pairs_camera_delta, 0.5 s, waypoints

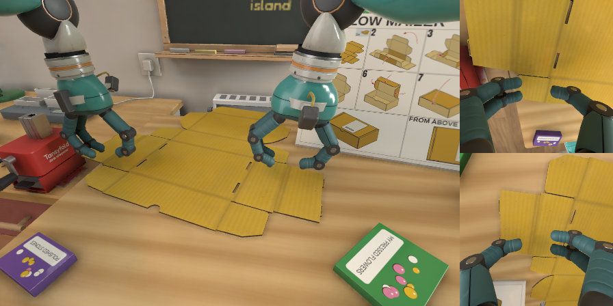R 95 20 381, -10 83 54, -98 -17 9, 40, tips 0 -29 130, 12 28 131, -12 28 131. L -228 4 426, 9 86 51, 96 6 -28, 40, tips 0 29 130, 12 -28 131, -12 -28 131. Base. Head 0 32. Camera 267, 0 -85 -53

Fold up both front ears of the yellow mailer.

R: position x=-53 y=+64 z=-46 rotation rx=-0.2 ry=+9.5 rz=+6.5 grip=-1 thumb thumb_x=+0 thumb_y=-1 thumb_z=+0 index index_x=+0 index_y=+0 index_z=+0 middle middle_x=+0 middle_y=+0 middle_z=+0 | L: position x=-15 y=+27 z=+7 rotation rx=+0.0 ry=+5.3 rz=+3.2 grip=+1 thumb thumb_x=+0 thumb_y=+0 thumb_z=+0 index index_x=+0 index_y=+0 index_z=+0 middle middle_x=+0 middle_y=+0 middle_z=+0 | base forward=+0 left=+0 turn_left=+0.0
